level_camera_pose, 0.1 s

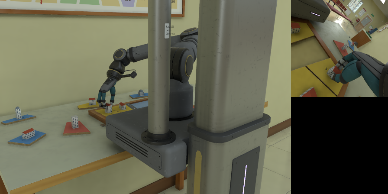R -161 326 1048, 0 100 1, -65 0 -76, 22, tips 13 21 105, 18 56 106, 4 56 106. Base. Camera 378, 0 27 96, 100 0 0
R460581512500600501435500424022t500500500i500500500m500500500 B500500500

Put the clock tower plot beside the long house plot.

R459574512501600500434500425027t500499500i500502500m500502500
